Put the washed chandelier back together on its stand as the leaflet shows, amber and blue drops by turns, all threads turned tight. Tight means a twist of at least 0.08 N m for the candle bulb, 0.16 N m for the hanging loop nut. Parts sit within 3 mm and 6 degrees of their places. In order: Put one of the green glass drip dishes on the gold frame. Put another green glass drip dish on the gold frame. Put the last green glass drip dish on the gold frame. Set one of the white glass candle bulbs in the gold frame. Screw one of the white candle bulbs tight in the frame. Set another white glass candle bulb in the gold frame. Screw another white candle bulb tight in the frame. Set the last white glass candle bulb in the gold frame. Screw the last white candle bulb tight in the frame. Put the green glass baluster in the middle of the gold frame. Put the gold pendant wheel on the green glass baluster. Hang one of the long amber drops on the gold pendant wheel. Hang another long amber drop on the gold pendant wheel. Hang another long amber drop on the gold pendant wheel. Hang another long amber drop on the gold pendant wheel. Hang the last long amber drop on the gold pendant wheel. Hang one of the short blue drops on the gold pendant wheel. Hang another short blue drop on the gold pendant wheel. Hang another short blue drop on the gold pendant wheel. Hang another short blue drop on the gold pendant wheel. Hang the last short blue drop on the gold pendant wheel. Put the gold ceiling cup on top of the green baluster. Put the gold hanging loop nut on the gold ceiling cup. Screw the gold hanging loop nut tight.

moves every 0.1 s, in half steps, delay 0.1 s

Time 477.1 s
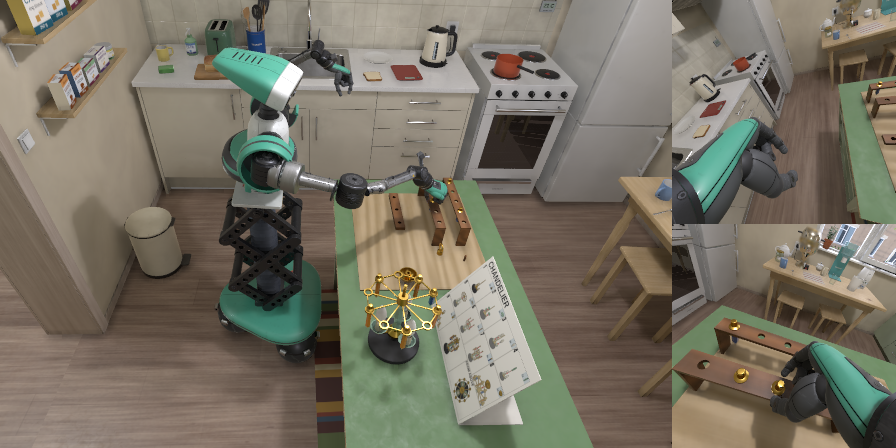C542 R612784611501594535600501495019t515523625i515571625m506544574r490541566l478539559e522725541 L517722712515596478416500446016t515475624i515431626m506457574r490460566l478461559e420723732

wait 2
R498498502
R498496502
R498496502
hold
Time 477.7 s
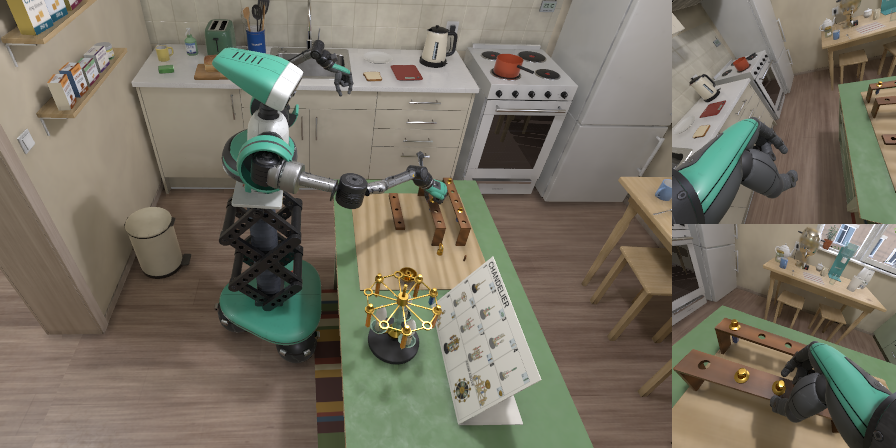C542 R612784611501594535600500495019t515523625i515571625m506544574r490541566l478539559e522725541 L517722712515596477416500446016t515475624i515431626m506457574r490460566l478461559e420723732

hold
Rt500504500i500498500
Rt500506500i500495500
hold
Rt500505500i500495500
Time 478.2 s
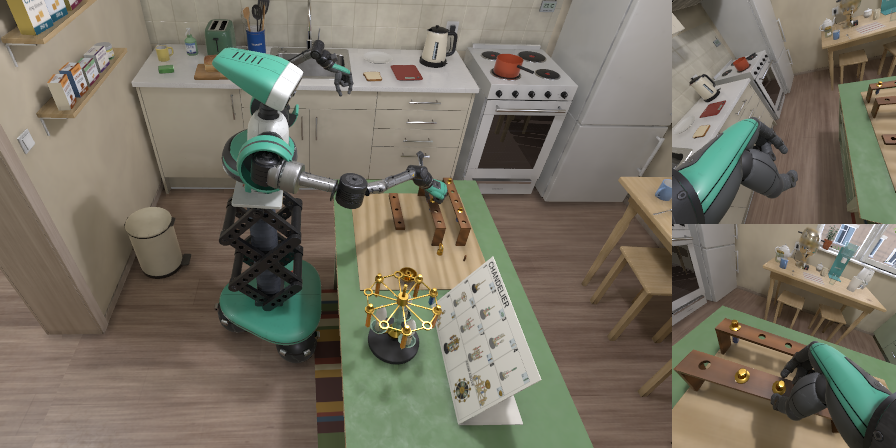C542 R612784611501594535600500495012t515528625i515567625m506544574r490541566l478539559e522725541 L517722712515596477416500446016t515475624i515431626m506457574r490460566l478461559e420723732

Rt500505500i500495500
Ri500495500
Rt500505500i500495500
Rt500505500i501495500
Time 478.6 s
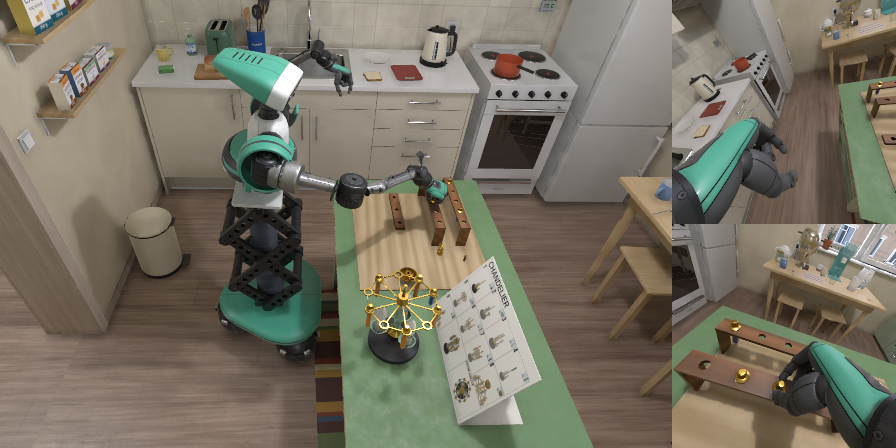C542 R612784611501594535600501495004t515533625i515562625m506544574r490541566l478539559e522725541 L517722712515596477416500446016t515475624i515431626m506457574r490460566l478461559e420723732

Rt500505500i501495500
Rt500501499i500498499
Rt501505498i501495498m500500499r500500499
Rt501510497i501491497m500500497r500500497l501501498
